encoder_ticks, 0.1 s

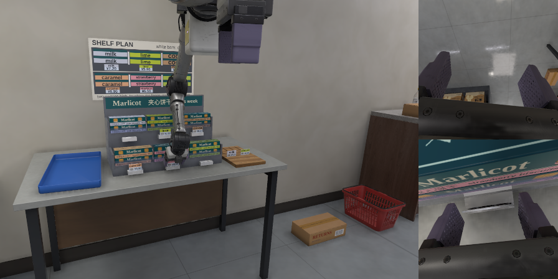R joints 14 37 -102 90 1 -91 -11, 133 -300 53, 18 -61 -77, -96 -29 0, 76. L joints 91 33 91 124 90 88 23, 48 622 545, 0 0 -100, 0 -100 0, 94. Torso joints 644. Base. Camera 152 1077 529, -14 -96 -25, -99 13 3
2210,2464,893,3073,2059,1017,1928,76,3088,2428,3082,3455,3071,3050,2309,94,644,0,0,2048

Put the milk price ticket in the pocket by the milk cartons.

2214,2481,894,3112,2058,994,1925,76,3087,2428,3082,3455,3071,3049,2309,94,644,0,0,2048
